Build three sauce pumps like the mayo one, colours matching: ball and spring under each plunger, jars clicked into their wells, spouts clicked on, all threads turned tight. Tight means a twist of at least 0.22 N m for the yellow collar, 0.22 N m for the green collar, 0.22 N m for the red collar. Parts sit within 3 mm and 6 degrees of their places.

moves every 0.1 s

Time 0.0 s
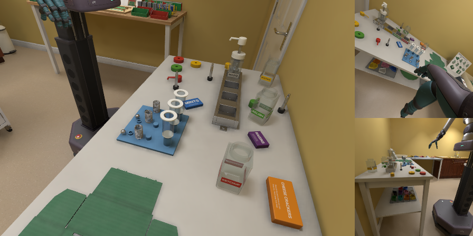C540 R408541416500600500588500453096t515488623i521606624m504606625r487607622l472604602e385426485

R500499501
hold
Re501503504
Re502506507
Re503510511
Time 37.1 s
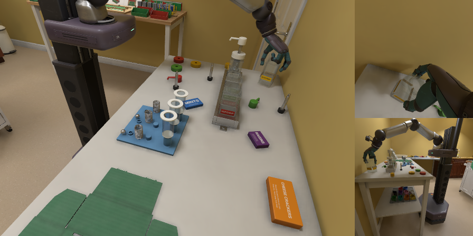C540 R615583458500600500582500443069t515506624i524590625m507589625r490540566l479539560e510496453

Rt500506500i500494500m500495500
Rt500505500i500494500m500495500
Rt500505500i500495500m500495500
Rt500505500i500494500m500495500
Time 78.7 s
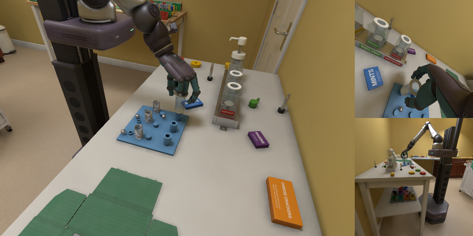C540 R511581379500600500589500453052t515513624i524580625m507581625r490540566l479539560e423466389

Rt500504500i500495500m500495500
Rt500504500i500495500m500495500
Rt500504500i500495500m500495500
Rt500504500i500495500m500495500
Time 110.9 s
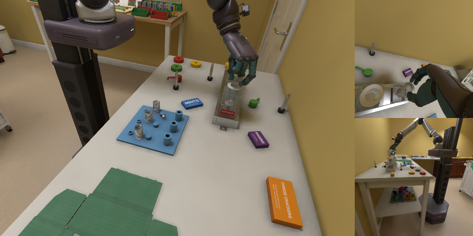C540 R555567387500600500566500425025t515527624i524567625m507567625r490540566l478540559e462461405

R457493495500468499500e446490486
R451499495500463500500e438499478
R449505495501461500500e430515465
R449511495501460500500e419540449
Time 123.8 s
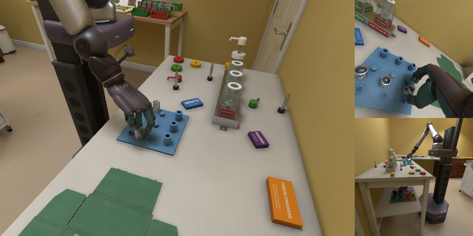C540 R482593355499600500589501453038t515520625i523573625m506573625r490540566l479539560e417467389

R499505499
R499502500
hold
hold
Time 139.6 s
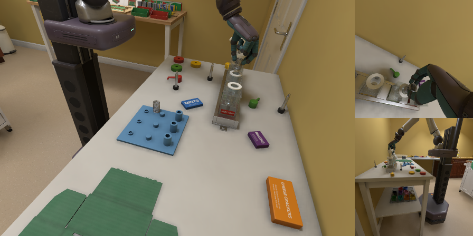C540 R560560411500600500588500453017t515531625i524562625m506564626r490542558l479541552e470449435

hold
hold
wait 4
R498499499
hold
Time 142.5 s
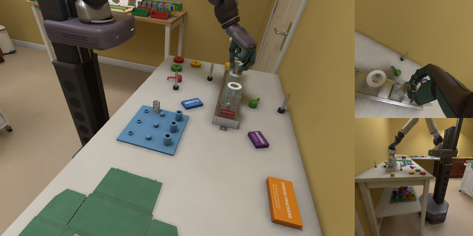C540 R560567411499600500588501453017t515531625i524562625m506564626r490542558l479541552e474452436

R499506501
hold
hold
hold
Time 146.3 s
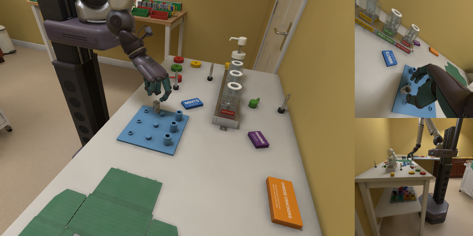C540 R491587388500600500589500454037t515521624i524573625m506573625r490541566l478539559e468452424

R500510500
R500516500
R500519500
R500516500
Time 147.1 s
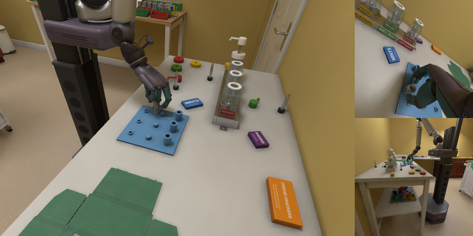C540 R491595388500600500589500454037t515521624i524573625m506573625r490541566l478539559e475459420

hold
hold
hold
Rt500505500i500496500m500495500
hold
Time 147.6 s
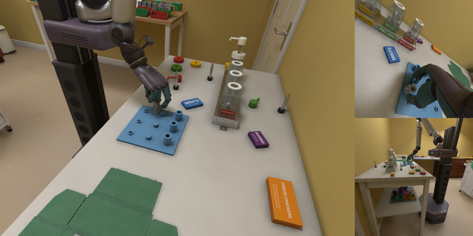C540 R491595388500600500589500454033t515523624i524571625m506570625r490541566l478539559e475459419

Rt500505500i500496500
Rt500504500i500496500m500495500
Rt500504500i500496500
Rt500504500i500496500m500495500
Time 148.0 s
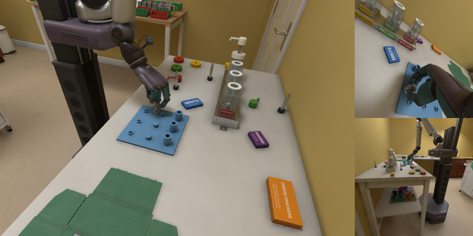C540 R491595388500600500589500454022t515528624i524566625m506565625r490541566l478539559e475459419

Rt500504500i500496500m500495500
Rt500499500i500496500m500501500
Ri500496500m500501500
Ri500496500
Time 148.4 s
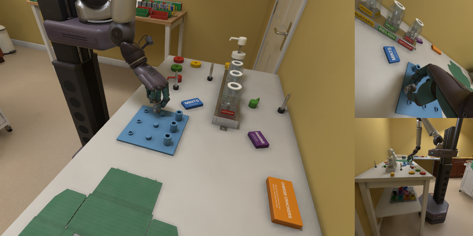C540 R491595388500600500589500454021t515527625i524562625m506565626r490541566l478539559e475459419

Ri500495500
Rt500503500i500499500m500499500
Rt500507498i499499499m500497499r500500499l501501499
Ri499500499r500500497l501501498
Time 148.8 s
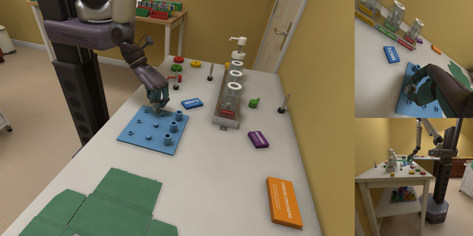C540 R491595388500600500589500454019t515529624i524561625m506564625r490541565l479539559e475459419

R501495501t501506499i499498499m500497499l501500497
R502487502i500496499r500500497l500500497
R511478507r500500497
R524472515r500501498
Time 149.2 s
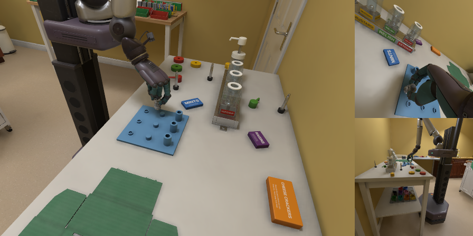C540 R493591389500600500589500454018t515529625i524560625m506564625r490541561l479539555e472456422

R539469522r500501498l500501499
R549469528
R555470532
R557471533
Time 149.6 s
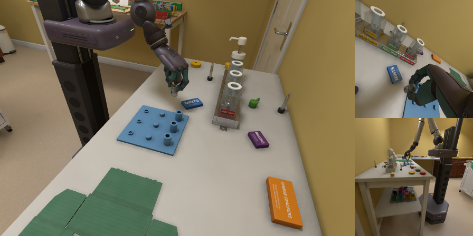C540 R509581398500600500589500454018t515529625i524560625m506563625r490542560l478540555e468448435

R557472534
R557472533
R557472534
R557472534
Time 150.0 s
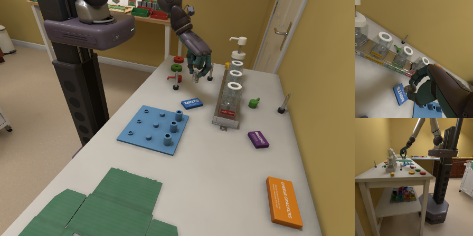C540 R527572410500600500589500454018t515529625i524560625m506563625r490542560l478540555e465445445

R557471534
R557471533
R557471533
R557472533
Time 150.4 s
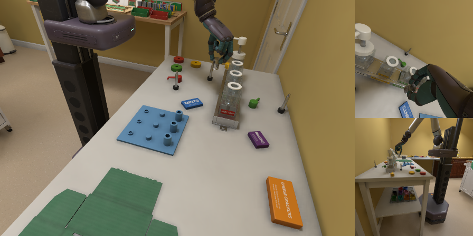C540 R545563421500600500589500454018t515529625i524560625m506563625r490542560l478540555e466445453

R557474533
R557475533500501499500
R550484529
R537497522
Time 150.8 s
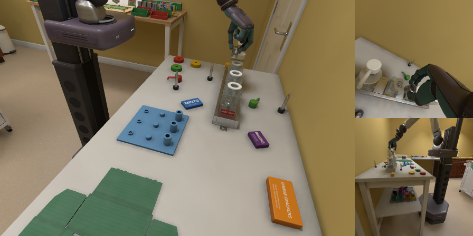C540 R563557432500600500588500453018t515529625i524560625m506563625r490542560l478540555e471447459

R522508513
R510512506
R503510501
hold
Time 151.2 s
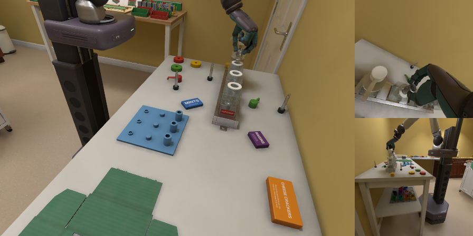C540 R567560435500600500588500453018t515529625i524560625m506563625r490542560l478540555e476450462

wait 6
R498499499
hold
hold
R501502499499500506500
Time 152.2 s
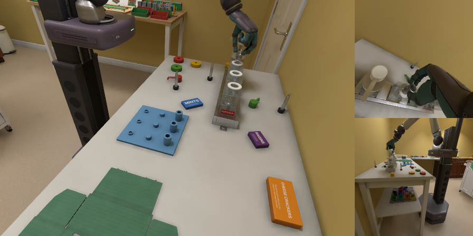C540 R567560435500600500588500453018t515529625i524560625m506563625r490542560l478540555e476451462

R504505500498500512500e512508488
R506507501498500517500e518513487
R506508501498500517500
R504505501498500513500
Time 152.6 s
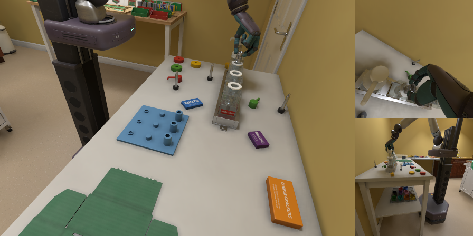C540 R568563435485599497587512453018t515529625i524560625m506563625r490542560l478540555e481454459

R502502501
R502500500
R502499500
hold
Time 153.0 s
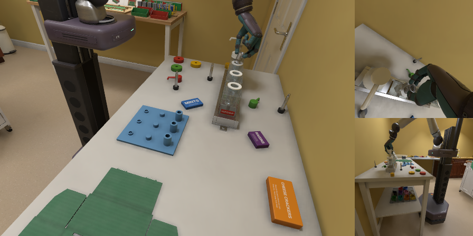C540 R569563435479598495587516453018t515529625i524560625m506563625r490542560l478540555e483456459

R500501499
R500502499
R499502499501500498500
R496502499501500494500
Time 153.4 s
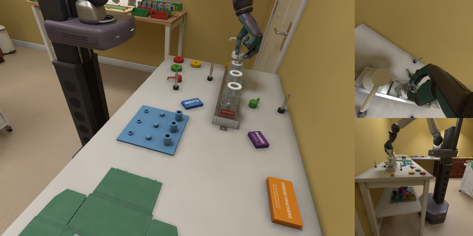C540 R570564435479598495587516453018t515529625i524560625m506563625r490542560l478540555e484456459

R492502498502500488500
R489502498503500484500
R489503498503500483500
R492507499502500487500
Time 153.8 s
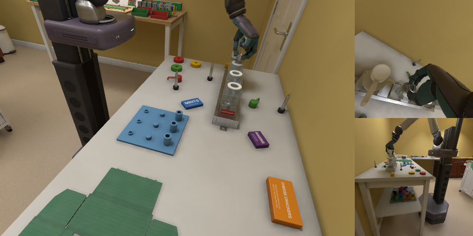C540 R568565435491600498588507453018t515529625i524560625m506563625r490542560l478540555e480454460

R495511500
R498510500
Rt501506498
hold
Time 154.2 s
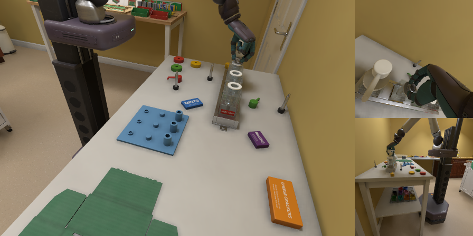C540 R567568435500600499588500453018t515529625i524560625m506563625r490542560l478540555e481454463

hold
R498499499
hold
hold
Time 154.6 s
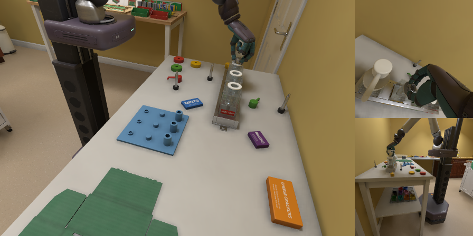C540 R567568435500600499588500453018t515529624i524560625m506564625r490542560l478540555e481454463

hold
Rt501504500i499498500m500499500
R499497500t500501500i500499500
R499493500t500498500i500502500m500502500
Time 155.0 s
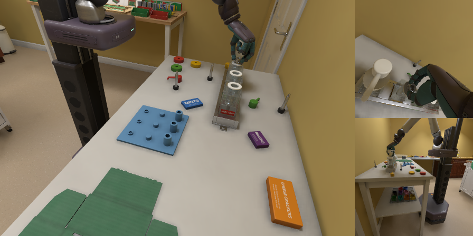C540 R567568435500600499588500453019t516528624i524561626m506564626r490542560l478540555e481454463

R499489500t500496500i500504500m500504500
R499487499t500492500i500511500m500509500r500500501l500500501
R499486499i500511500r500499503l500499502
R498489499t500496500i500507500r500499504l501499503
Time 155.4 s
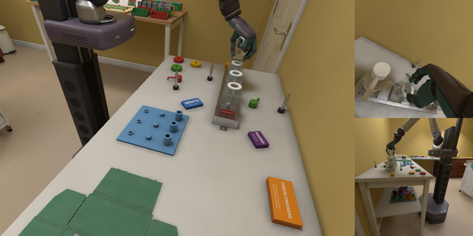C540 R567565435500600499588500453031t515523624i524568626m506570626r490541561l478540555e479453462

Rr500499503l501499503
Rr500500502
Rr500500502l500500502
hold
hold
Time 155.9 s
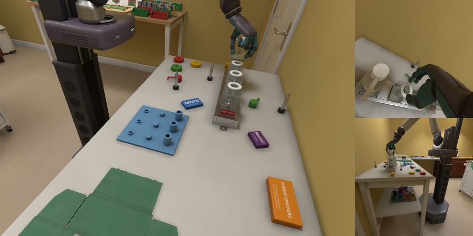C540 R567563435500600499588500453037t515520624i524572626m507573626r490540566l479539559e478452462

R505500495500503499500t500505500i500494500m500494500
R511500490500506498500
R521502481500512497500t500505500m500494500
R530503474500517496500t500503499i499497499m500498499
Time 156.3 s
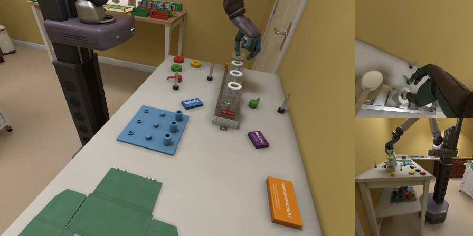C540 R572564431502600499584498446026t515525624i524567626m506567626r490540566l479539559e480454463

R538505466499522495500t501515496i499492498m499492497r500500498l500500498
R544507462499525494500t500504499i499497499m500497499r500499500l501500500
R547510460499527493500t501512497i499494499m500494498r500500498l501500498
R548512459500528492500t499493502i500505501m500504501r500500501l500500501
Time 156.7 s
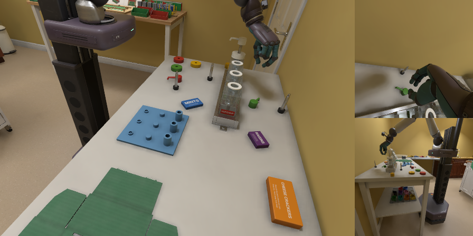C540 R587566420507600498566494425010t516536622i523561624m506561623r490540564l479539558e492466467

R548513459500528492500i501505501r500500501l500500501
R547514459501527492500m500505502
R545514461501526492500
R541515464501523492500
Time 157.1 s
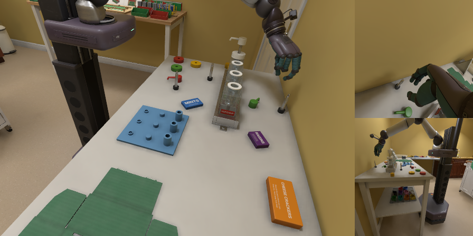C540 R603571407515599496539490409024t515527624i524566625m506566625r490540566l479539560e505485465

R530518474501517494500
R517521484501510496500
R507519493
R502515497500502499500
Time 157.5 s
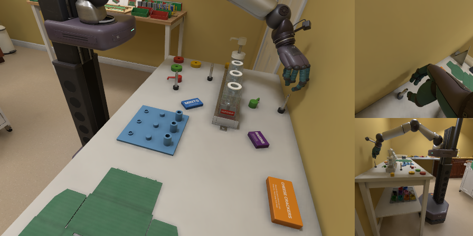C540 R610577403518598495528490405024t515527624i524566625m506566625r490540566l479539560e511499460

R500508499
hold
hold
hold
R500508500
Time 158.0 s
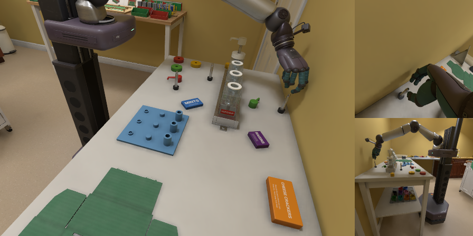C540 R610579402518598495527490404024t515527624i524566625m506566625r490540566l479539560e512502459

R502518500
R502531499
R501537499
R500534500
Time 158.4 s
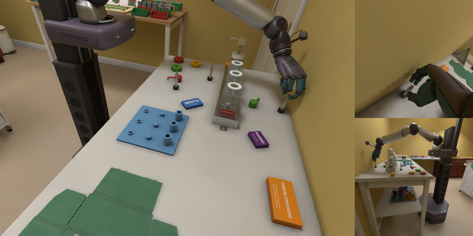C540 R611587402518598495527490404024t515527624i524566625m506566625r490540566l479539560e513508458

R499527500500500499500
R499516500
R498508499
hold
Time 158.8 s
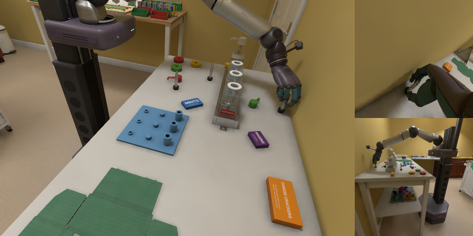C540 R611594403519598495527490404024t515527624i524566625m506566625r490540566l479539560e514513458

hold
hold
Rt500505500i500496500m500495500
hold
Ri500495500m500495500
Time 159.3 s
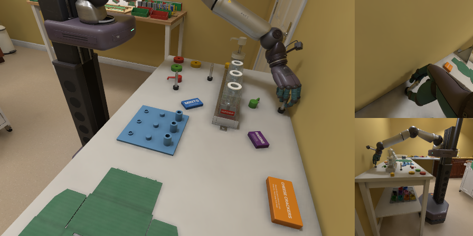C540 R611594403519598495527490404018t515531624i524564625m506563626r490540566l479539560e514513458

Rt500504500i500495500m500495500
Rt500503500i500496500m500495500
Rt500503500i500495500m500495500
Rt500504500i500495500m500494500
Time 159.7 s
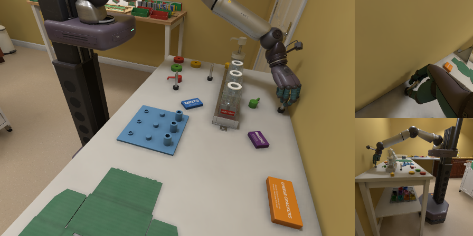C540 R611594403519598495527490404009t515534624i524558625m506557626r490540566l479539560e514513458

Ri500495500m500494500
Rt500499500i500495500m500500499
Rt500502500i500497500m500497499
Rt500507498i499499499m500496498r500500499l500500499
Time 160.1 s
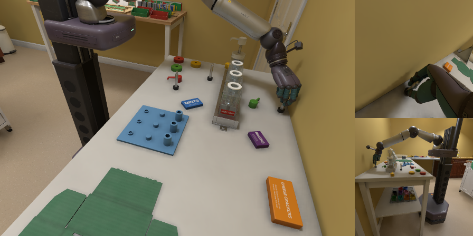C540 R611594403519598495527490404006t515534625i524553626m506556626r490540566l479539560e514513458

Rr500500497l500500497
R497494500t500506498
R496485500r500500497
R488473502500499500500r500501498l501501498
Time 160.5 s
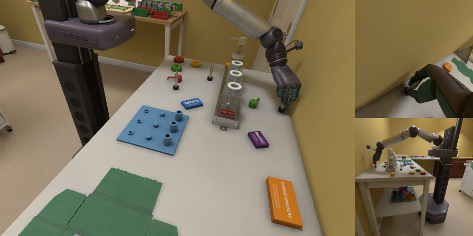C540 R611593403519598495527490404005t516535624i524555625m507555626r490540563l478539557e514511459

R474462504500497500500e489447515
R459456507500496500500
R448453510500495500500
R442453512501495500500
